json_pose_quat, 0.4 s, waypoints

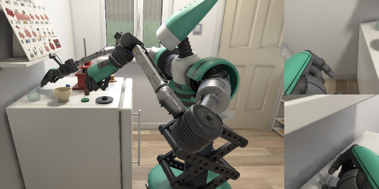R 803 -346 897, 73 7 -68, 20 -97 11, 12, tips 15 28 124, 15 65 125, 6 44 74, -10 40 66, -22 39 59. L 519 98 991, 7 -42 -91, -99 -13 -2, 18, tips 15 -23 124, 15 -70 126, 7 -43 74, -10 -40 66, -22 -39 60. Base. Camera 539 794 1219, -25 -90 -35, -96 27 2
{"right": {"position": [0.803, -0.346, 0.897], "rotation": [0.011, 0.909, 0.118, 0.399], "gripper": 0.012, "thumb": [0.015, 0.028, 0.124], "index": [0.015, 0.065, 0.125], "middle": [0.006, 0.044, 0.074], "ring": [-0.010, 0.040, 0.066], "little": [-0.022, 0.039, 0.059]}, "left": {"position": [0.519, 0.098, 0.991], "rotation": [0.137, 0.733, -0.645, 0.168], "gripper": 0.018, "thumb": [0.015, -0.023, 0.124], "index": [0.015, -0.070, 0.126], "middle": [0.007, -0.043, 0.074], "ring": [-0.010, -0.040, 0.066], "little": [-0.022, -0.039, 0.060]}, "base": [0.000, 0.000, 0.000]}

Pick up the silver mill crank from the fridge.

{"right": {"position": [0.809, -0.351, 0.894], "rotation": [0.026, 0.902, 0.100, 0.420], "thumb": [0.015, 0.027, 0.125], "index": [0.015, 0.066, 0.125], "little": [-0.021, 0.039, 0.059]}, "left": {"rotation": [0.138, 0.733, -0.645, 0.167], "gripper": 0.019, "index": [0.015, -0.069, 0.126], "middle": [0.006, -0.043, 0.074], "ring": [-0.010, -0.041, 0.065], "little": [-0.021, -0.039, 0.059]}}
